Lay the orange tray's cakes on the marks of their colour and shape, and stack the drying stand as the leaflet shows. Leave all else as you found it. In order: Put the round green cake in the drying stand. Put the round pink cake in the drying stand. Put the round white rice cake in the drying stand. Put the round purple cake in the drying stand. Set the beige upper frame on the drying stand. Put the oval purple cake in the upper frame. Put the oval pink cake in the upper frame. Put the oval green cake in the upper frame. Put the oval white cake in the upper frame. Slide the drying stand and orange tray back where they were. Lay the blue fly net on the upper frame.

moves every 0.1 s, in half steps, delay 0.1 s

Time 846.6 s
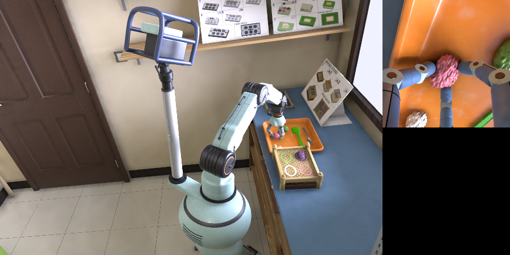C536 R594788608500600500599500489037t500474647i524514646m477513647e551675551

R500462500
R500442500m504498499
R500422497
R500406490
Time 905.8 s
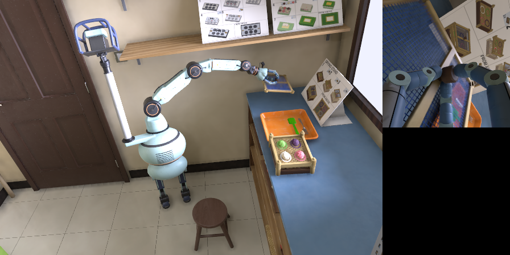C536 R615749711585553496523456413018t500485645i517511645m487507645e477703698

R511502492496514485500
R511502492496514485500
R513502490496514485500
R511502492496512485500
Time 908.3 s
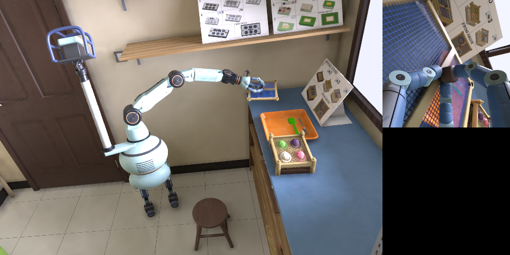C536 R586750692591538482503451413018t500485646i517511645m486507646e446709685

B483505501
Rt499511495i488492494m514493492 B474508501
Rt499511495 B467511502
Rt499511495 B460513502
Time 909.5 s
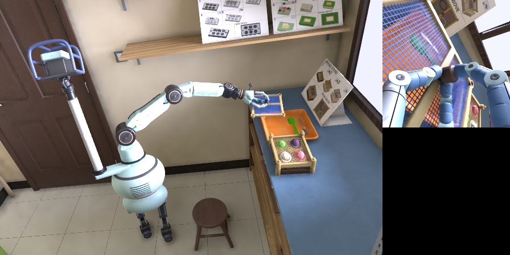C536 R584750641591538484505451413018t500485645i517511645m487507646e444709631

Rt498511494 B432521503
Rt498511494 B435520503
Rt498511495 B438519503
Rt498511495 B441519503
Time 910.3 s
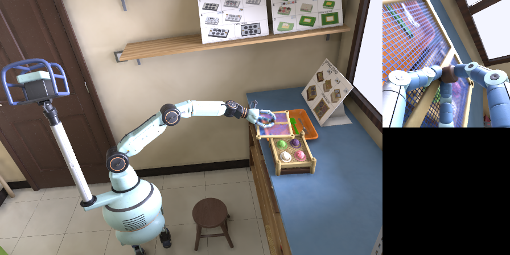C536 R582750590591538486507451413018t500485645i517511645m487507646e442709577

Rt498511495 B471509502
Rt498511495 B480507501
Rt498511495 B489504500
Rt498511494 B494501500
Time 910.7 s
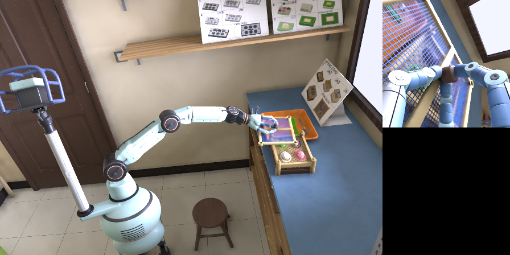C536 R582750577591538486507451413018t500485645i517511645m487507646e442709564

Rt498511494 B490498503
Rt498511494 B477495506
Rt498511495 B462493510
Rt498511495 B451491512
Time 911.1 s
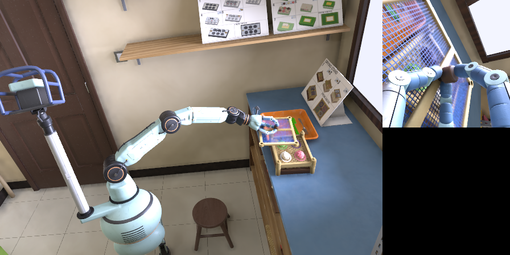C536 R583750575592538487508450414018t500485645i517511645m487507646e444709560

Rt498511495 B444489514
Rt498511494 B444489514
Rt498511494 B447490514
Rt498511494 B457492511
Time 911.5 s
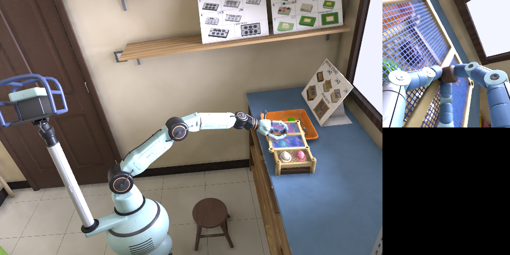C536 R593750563592538490511451414018t500485645i517511645m487507646e454709543

Rt498511495 B470495507
Rt498511495 B485497504
Rt498511495
Rt498511494
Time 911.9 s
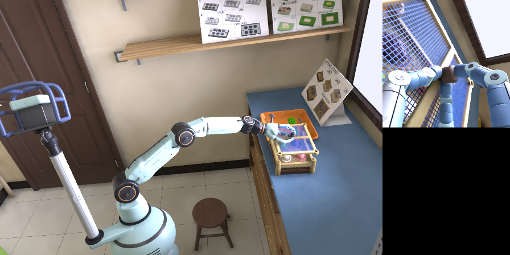C536 R599750555592538493514451414018t500485645i517511645m487507646e461709532

Rt498511494
Rt498511494
Rt498511495
Rt498511495
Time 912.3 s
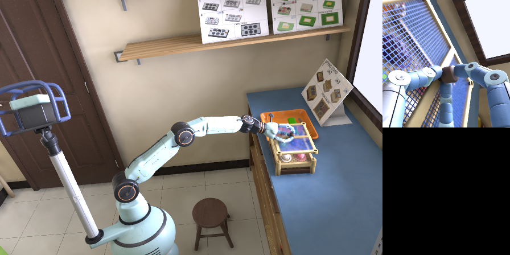C536 R599750556592538493513451414018t500485645i517511645m487507646e460709533

Rt498511495
Rt498511494
Rt498511494
Rt498511494
R498506501t498511495
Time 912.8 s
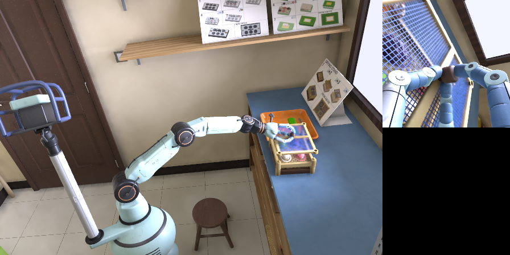C536 R599750556592538493513451414018t500485645i517511645m487507646e460709533

R500518503t498511495
R500526503499500498500t498511495
R498530504t498511494
R498526504t498511494
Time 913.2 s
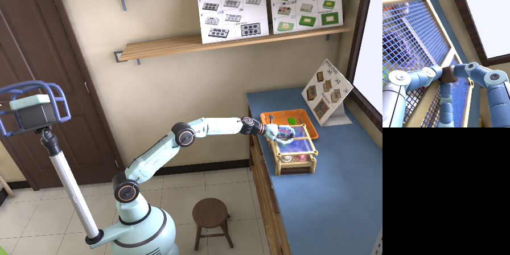C536 R599753557592538493513450414018t500485645i517511645m487507646e461710533

R498520504t498511494
R498512501t498511495
Rt498511495
Rt498511495
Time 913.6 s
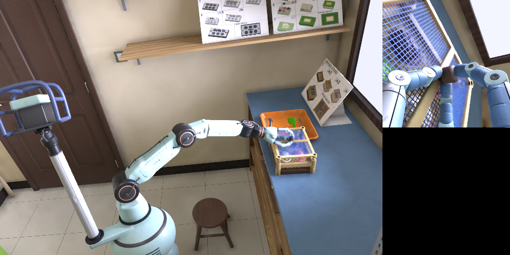C536 R598758557593537493513450414018t500485645i517511645m487507646e461712534

Rt498511494
Rt498511494
R500502500t498511494
R500506500t498511495
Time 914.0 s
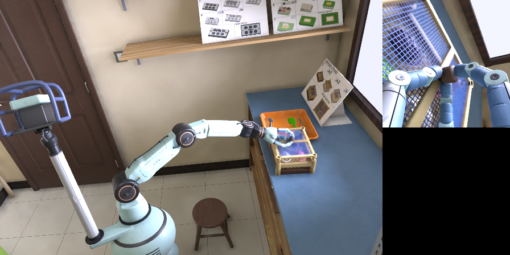C536 R598758557593537493513450414018t500485645i517511645m487507646e461712534

R500510500499500498500t498511495
R500510500t498511495
R500510500t498511494
R500510500t498511494
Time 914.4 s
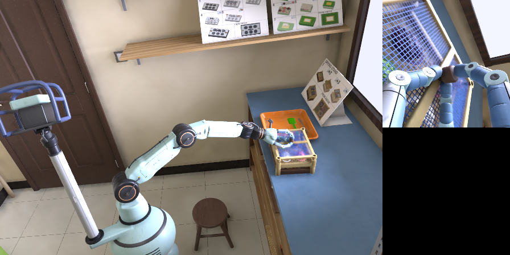C536 R599760557593537492513450415018t500485645i517511645m487507646e461712534

R500510500t498511494
R500510500t498511495
R498510501t498511495
R498510501502500499500t498511495
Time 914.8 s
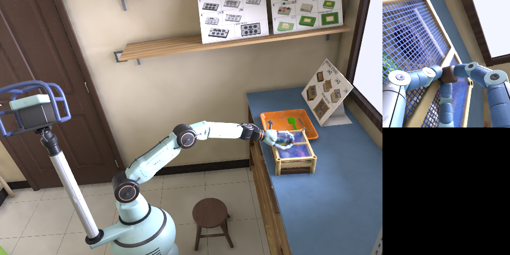C536 R599762557593537492513450415018t500485645i517511645m487507646e462713534

R500506500t498511494
Rt498511495
Rt498510495m513493493
Rt498510495
Rt499509496i490492495m512494494
Rt499504498i495497498m505497498
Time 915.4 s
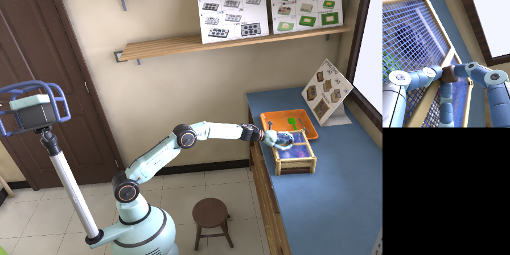C536 R598763557593536493513450414019t500484645i518511646m486508646e462714534

Rt500499500i501500500m499500500
Rt500497500i502501500m498501500
Rt500496500i504502500m496502500
Rt500485500i512507500m486508500
Rt500480500i513507500m481511500
Rt500480500i508504500m480511500
Rt500483501i502501501m483508500
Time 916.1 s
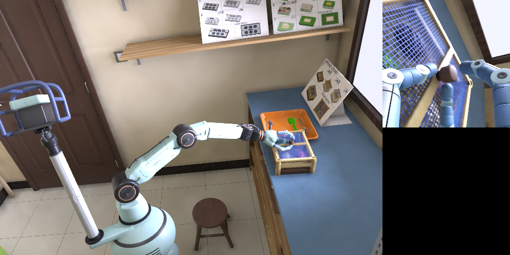C536 R598762557593536493512450414039t500474645i527516646m479514645e462713534

Rt500485502i499499501m486505500
Rt500493502i498499500m497498500
Rt500506500i489493496m511490497
Rt500515497i479488491m523483492
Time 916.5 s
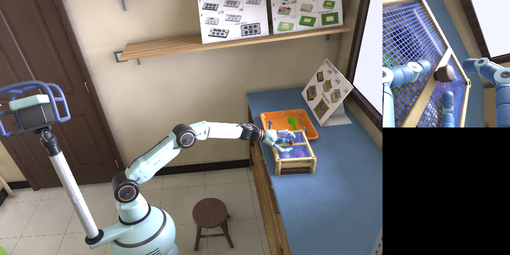C536 R598762557593536493512450414054t500467644i530517647m468522645e462713534

Rt500520494i475485488m527481489
Rt500513496i485491493m516488493
Rt500505500i494497499m505497500
Rt500497503i498501501m499501503
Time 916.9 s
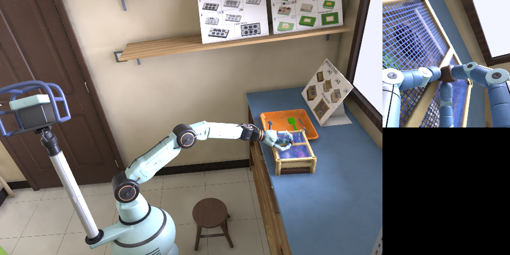C536 R598763557593536493512450414016t500483640i516507641m487507639e462713534

R501504502t500495503i501502502m496503504
R498500501t500493503i503503502m493503504
R493486500t500493503i504504503m493504504
R484464502t500498502i502502502m497502502
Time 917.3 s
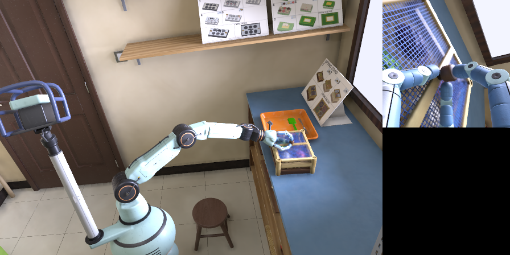C536 R598763557593536493513450414023t500479644i517509643m485509643e462713535

R467444502t500489502i511506503m489507502
R445434504m490506502
R432436506m491505501
R426440505
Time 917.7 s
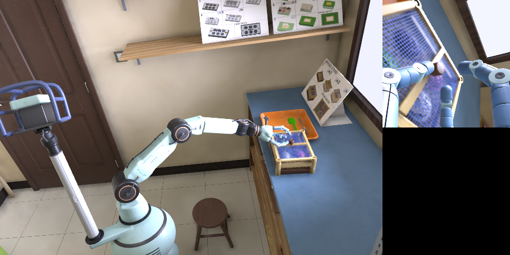C536 R591752558593536493513450414043t500469646i525515646m475515646e455702535

R435454504m498501500
R448466504i501501500
R470482503
hold
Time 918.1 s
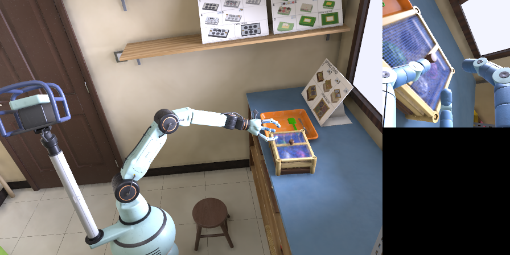C536 R577742559593536493513450414051t500466647i529517647m471517647e443688535

R499500498
hold
hold
hold
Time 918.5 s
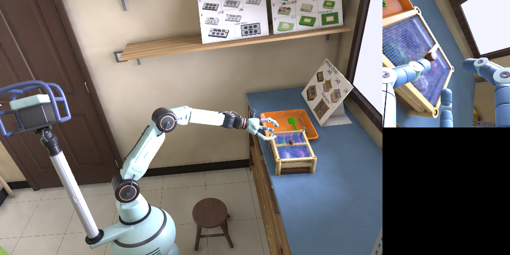C536 R576741559593536493513450414052t500466647i530517647m471517647e442687535

hold
hold
hold
hold
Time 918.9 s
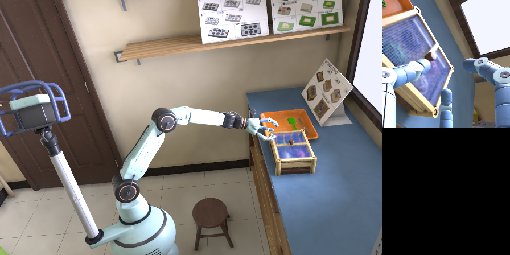C536 R576741559593536493513450414052t500466647i530517647m471517647e442687535

hold
hold
hold
hold
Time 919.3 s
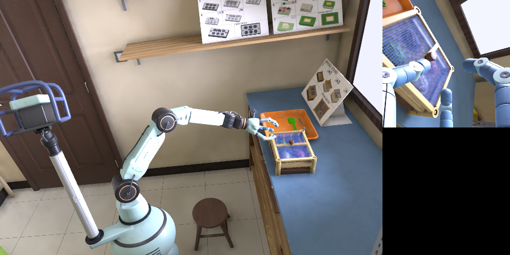C536 R576741559593536493513450414052t500466647i530517647m471517647e442687535

done
